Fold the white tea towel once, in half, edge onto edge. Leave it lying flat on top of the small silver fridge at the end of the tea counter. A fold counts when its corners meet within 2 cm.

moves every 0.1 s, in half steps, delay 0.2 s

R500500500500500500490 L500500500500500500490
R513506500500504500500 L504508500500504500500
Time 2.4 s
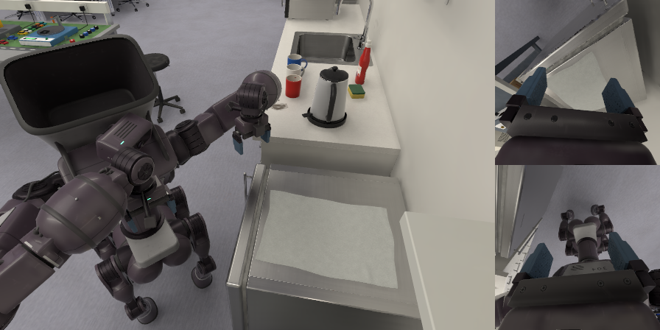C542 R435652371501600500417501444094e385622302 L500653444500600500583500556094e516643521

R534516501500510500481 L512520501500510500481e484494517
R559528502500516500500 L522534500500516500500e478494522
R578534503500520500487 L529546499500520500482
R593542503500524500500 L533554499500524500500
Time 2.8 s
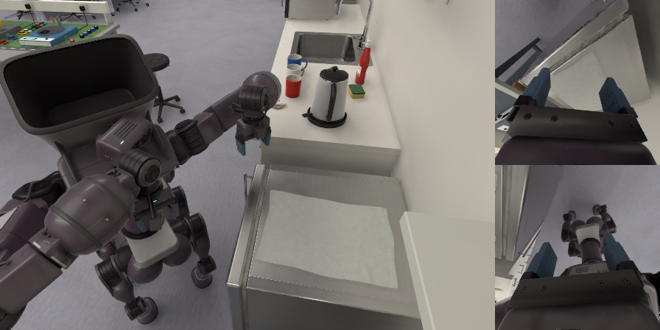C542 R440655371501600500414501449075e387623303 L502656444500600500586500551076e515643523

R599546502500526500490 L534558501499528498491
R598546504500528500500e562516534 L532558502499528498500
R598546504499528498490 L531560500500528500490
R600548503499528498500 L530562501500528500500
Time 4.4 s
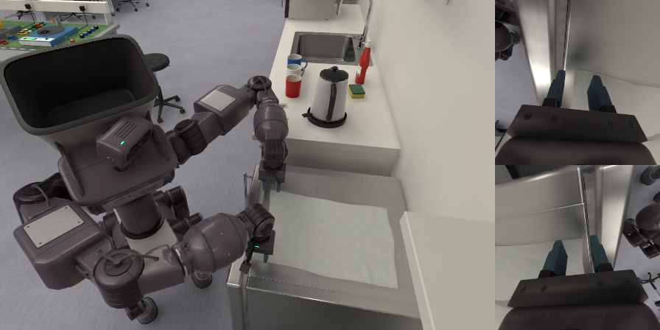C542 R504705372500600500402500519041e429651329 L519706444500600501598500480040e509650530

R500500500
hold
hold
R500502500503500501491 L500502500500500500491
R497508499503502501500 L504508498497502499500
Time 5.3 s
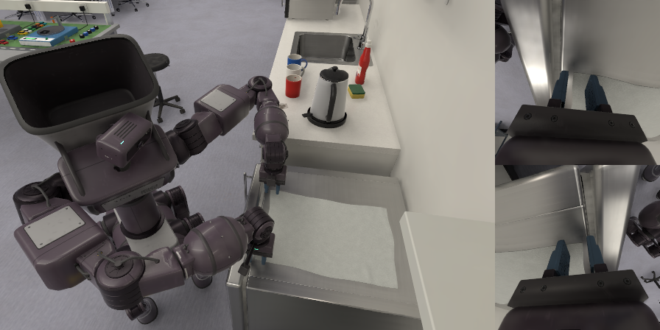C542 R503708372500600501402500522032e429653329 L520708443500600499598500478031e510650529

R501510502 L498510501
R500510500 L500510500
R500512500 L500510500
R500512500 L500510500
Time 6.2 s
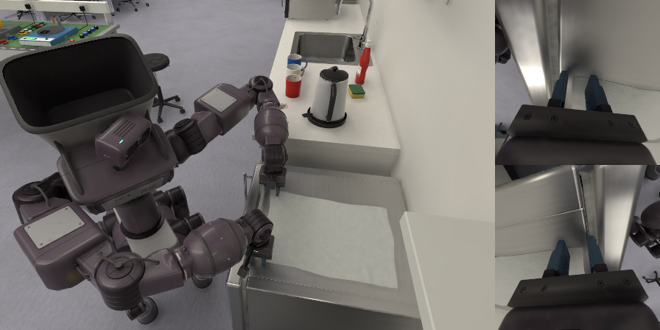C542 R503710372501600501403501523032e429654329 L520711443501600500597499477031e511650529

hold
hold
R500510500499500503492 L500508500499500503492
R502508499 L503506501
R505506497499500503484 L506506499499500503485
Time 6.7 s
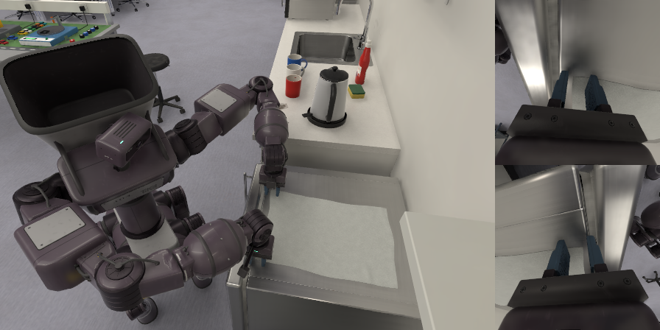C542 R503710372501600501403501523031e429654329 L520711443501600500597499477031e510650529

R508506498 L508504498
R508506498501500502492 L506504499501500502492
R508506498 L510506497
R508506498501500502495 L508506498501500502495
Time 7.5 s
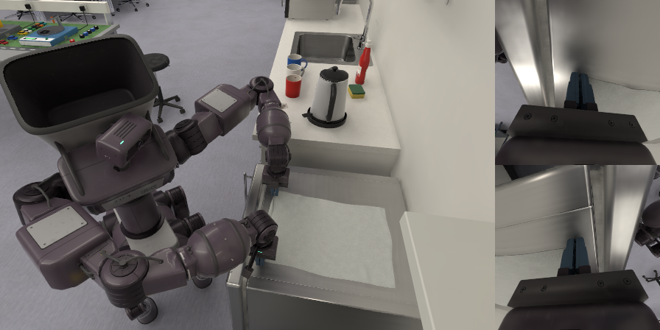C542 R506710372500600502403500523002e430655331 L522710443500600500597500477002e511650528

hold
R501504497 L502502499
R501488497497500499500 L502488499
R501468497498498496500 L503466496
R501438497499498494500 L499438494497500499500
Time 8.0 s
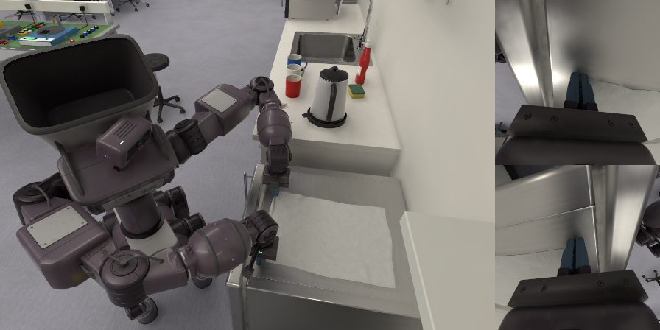C542 R506710372500600501403500523002e430655331 L523710443500600500597500477002e511650528

R498416496501500493500 L498416492
R500398496500502491500 L499400489495500498500
R498388492500500491500 L498388487493500499500
R496382491499500494500 L497382486490500498500e512492487
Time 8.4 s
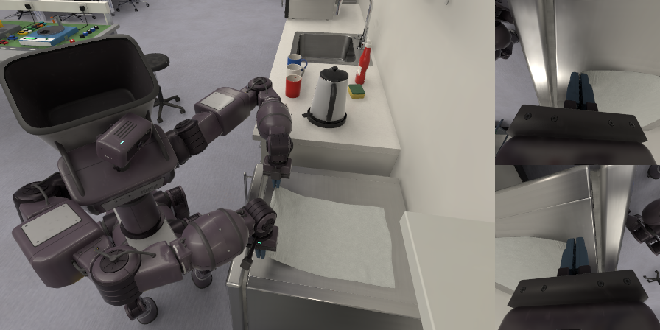C542 R506695371505600501403505522002e429648329 L523695441501600498597499477002e511651529

R495382489499500494500 L497382486490500498500
R496382488498500492500 L497382486488500499500
R496382487498500492500 L496382484486502498500
R495380489498502492500 L496380484483502497500
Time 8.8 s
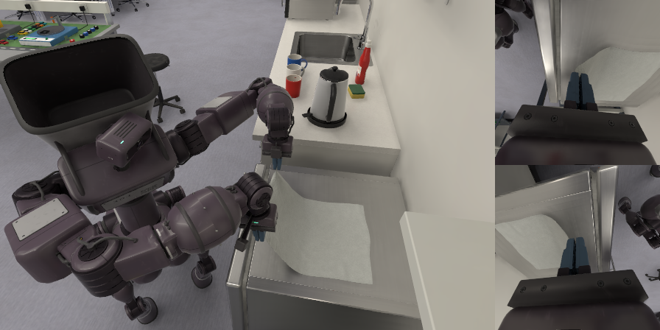C542 R505669369511599500403511522002e425634328 L522670439503599490597495477002e513650526

R496380488496502488500 L496378484483502497500
R497382490496500487500 L497378486480504496500e527474464
R496382488497500486500 L497380486479504497500e526472462
R500380491495500482500 L499378489479504499500e527466455
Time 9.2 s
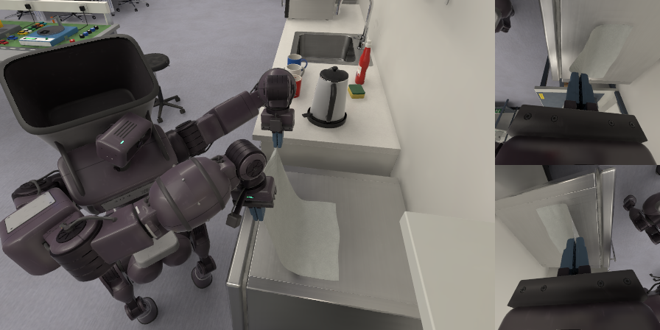C542 R504646367518598498404518523002e421621329 L521647437504598479597491477002e519648519

R504382494496500479500 L504380489481504498500
R519404493497500481500 L520402490486502498500
R537426488497500481500 L538424486490500498500e509458469
R555452488497498481500 L555448484e499460485
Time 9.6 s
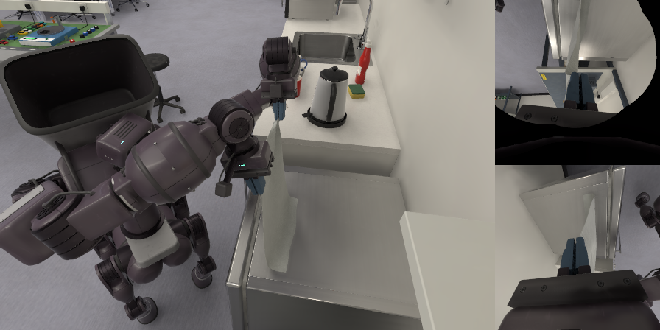C542 R504617365532595495408532522002e417608333 L521618435505593464596485475002e524640510

R577490484497498477500 L578492481504498498500e498474492
R594536477499498471500 L595536479510496497500e498488496
R595578475498496470500 L597574478517496498500
R582596477499494467500 L584592480519496497500
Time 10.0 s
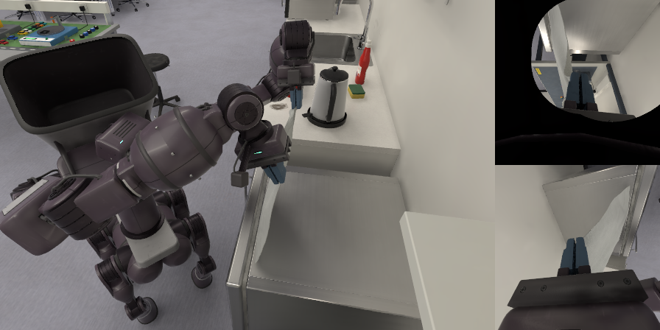C542 R517609362546589494414546520002e421605341 L534611431506593463596485476002e525633505

R570596483498492465500 L568596484519496497500
R563598486499490467500 L563600486517496498500
R563606484500490469500 L565606483518496500500
R565610478501490470500 L566606480516496501500
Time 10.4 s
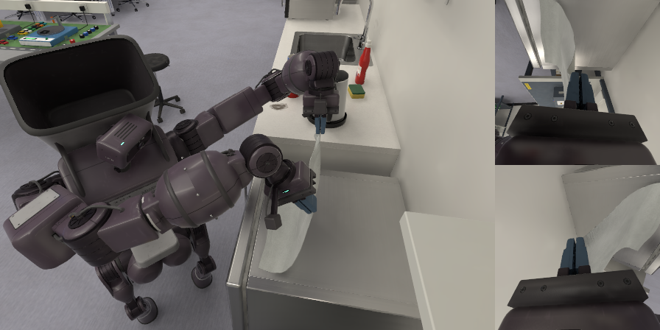C542 R534628357566575495426566516002e425618336 L551629427507597476596487476002e525633506

R570602478502490472500 L568596479515498499500
R555594486502492481500 L557590485513498500500e511492477
R509596496502494495500 L511594495512498501500e500498500
R461598506503498510500 L461596506510500502500e490512525
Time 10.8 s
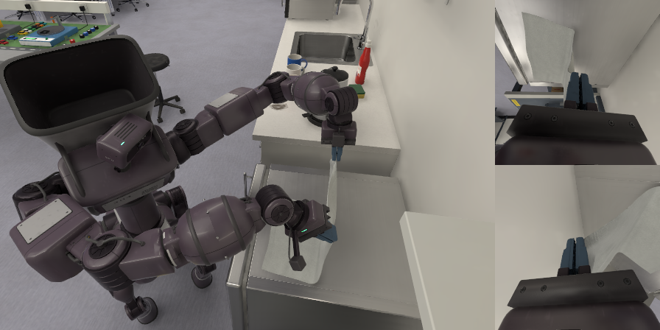C542 R549650352580560501440579512002e429636332 L566651422507599488597491477002e527633503

R430594513505502527500 L429592515508500503500e483514538
R424594518505506542500 L424592518506500504500e482512536
R426598517505508554500 L424596518507500505500e485516532
R428596516504508556500 L426594517505500506500
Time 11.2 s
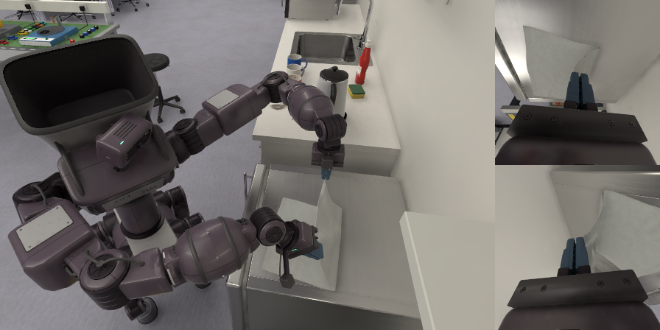C542 R540671354572569503431571513002e426645326 L557671424506600495597493478002e525634506

R431588514503506555500 L432584516504500504500
R437572514503506550500 L439570517
R450554512503504541500 L451554513502502504500
R464540509503504528500 L464538509
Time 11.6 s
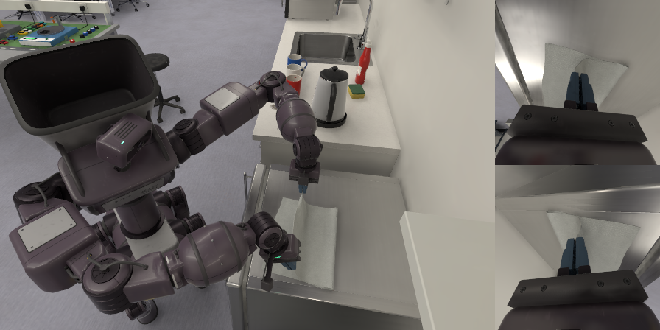C542 R526690357541591502410540519002e426648325 L542691427503600499597497477002e522637512

R481520503501502515500e504498504 L482520505501500502500
R494506501
hold
hold
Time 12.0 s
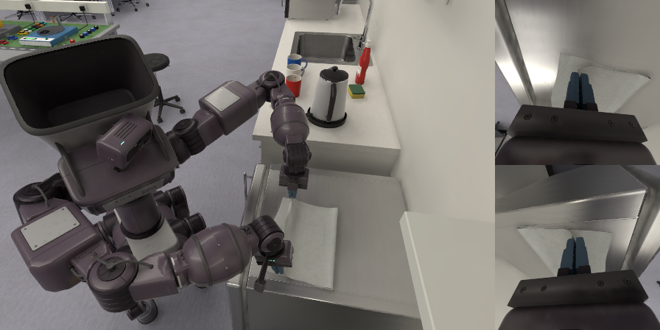C542 R519697358524597502405523521002e427650327 L536698429502600500597498477002e521638514

hold
hold
R489508505501502506500 L495508503500502500500
R479516511502504513500 L486516507501504502500
R467528514502506517500 L479526513501504502500e496510509
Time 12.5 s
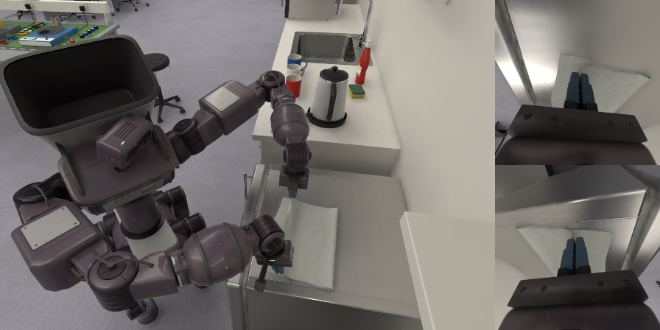C542 R519697359524597502405523521002e427649327 L536698429502600500597498477002e521638514

R462532517502508521500 L477532516501506502500e495514512
R462534519502508521500 L478532513501506502500
R470530515503506519500 L481530512501506502500
R479526508503504514500 L487524506503504501500
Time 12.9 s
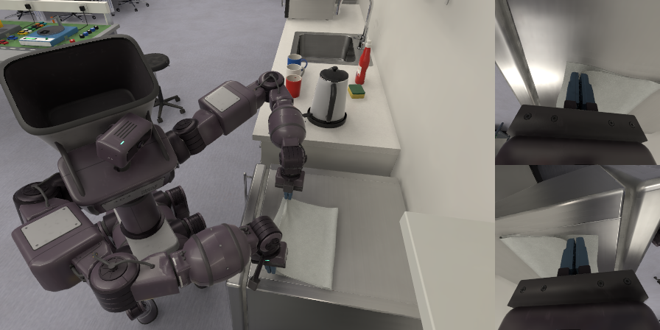C542 R513702361512599503404511526002e427651327 L532703432501600501596499474002e520639516

R488516504503504510500 L493514504
R495506503500502504500 L496506502
hold
L500500500
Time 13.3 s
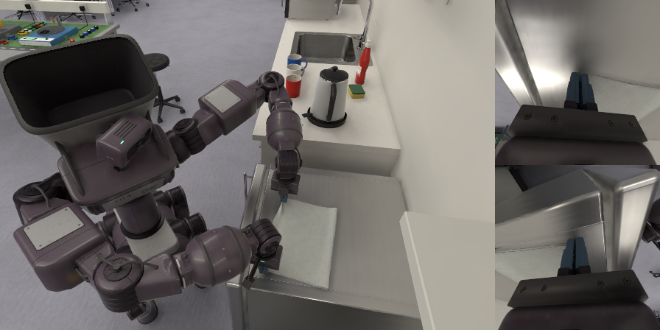C542 R508708364502600504404500529002e428654328 L529708433500600502596500471002e520639516

R500502500
hold
hold
hold
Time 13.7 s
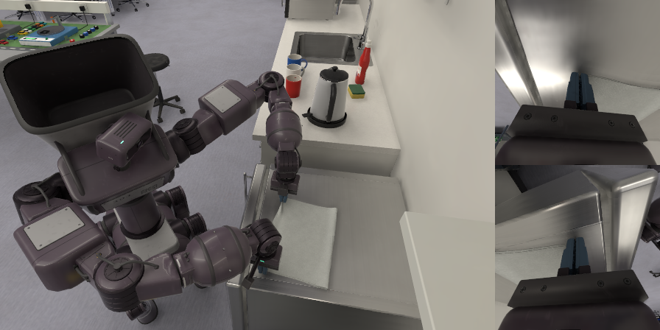C542 R508708364501600504404500530002e428654328 L529708433500600502596500471002e520639516

R500500500500500500534 L500500500500500500534
hold
hold
hold
hold
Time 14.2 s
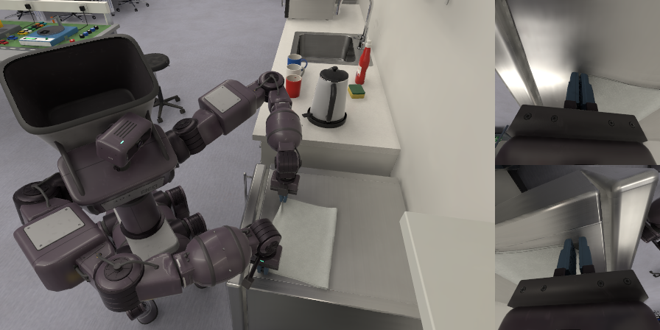C542 R508708364501600504404500530016e428654328 L529708433500600502596500471002e520639516

hold
hold
hold
R500486500 L500486500
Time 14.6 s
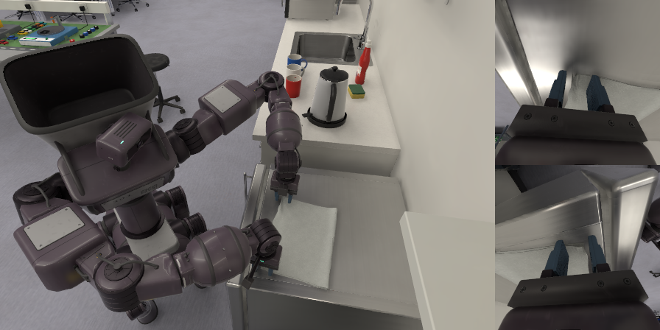C542 R508708364501600504404500530036e428654328 L529708433500600502596500471036e520639516

R500460500 L500460500
R494428501 L494430501
R483406506 L484408504
R475402508 L477402507e486502516
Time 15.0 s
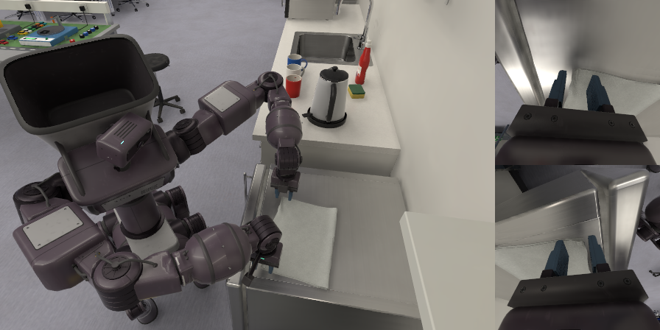C542 R508702364501600504404500530036e428652328 L529702433500600502596500471036e519640517

R472410507 L473410509e489500510
R479438506 L479438506e495502507
R490470503 L489472501
L498494501
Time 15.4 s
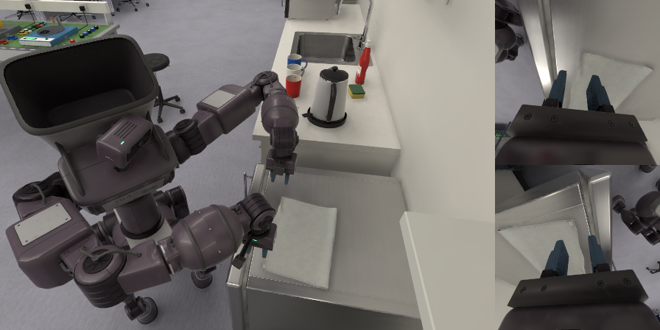C542 R502682365502600504404501530036e425641325 L524683435501600502596500471036e517641521

R502502499
hold
hold
hold
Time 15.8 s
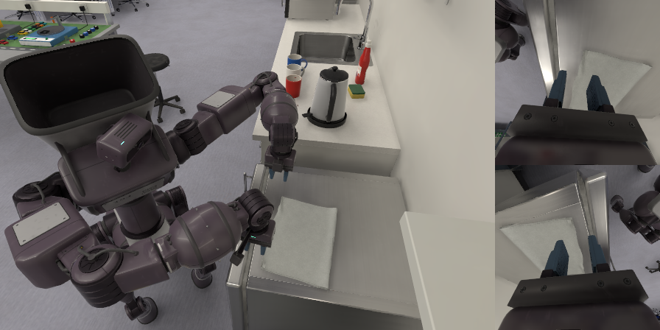C542 R502681366501600504404500530036e424639325 L523681435500600502596500471036e517641521

hold
R500500500
hold
hold
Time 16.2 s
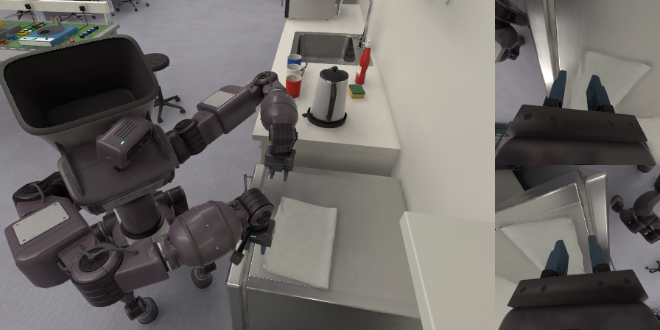C542 R502681366501600504404500530036e424639325 L523681435500600502596500471036e517641521

hold
hold
hold
hold
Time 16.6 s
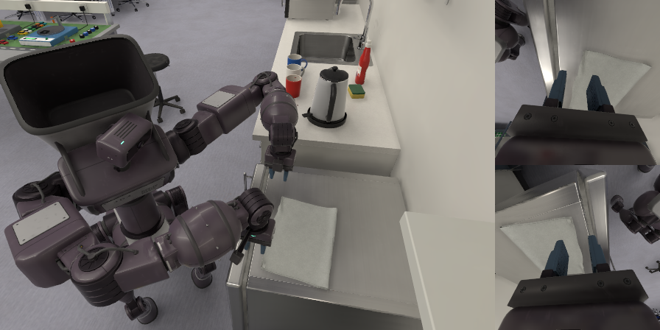C542 R502680366501600504404500529036e424638325 L523681435500600502596500471036e517641521

hold
hold
hold
hold
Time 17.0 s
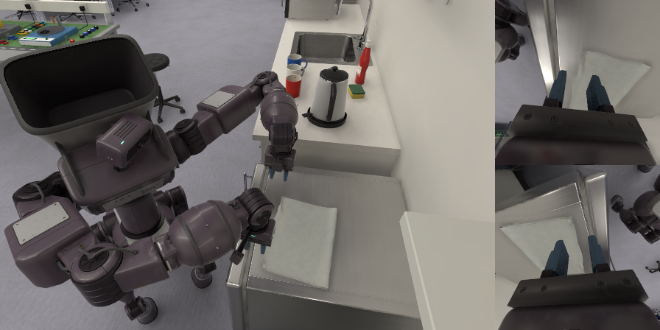C542 R502680366501600504404500529036e424638325 L523681435500600502596500471036e517641521

done
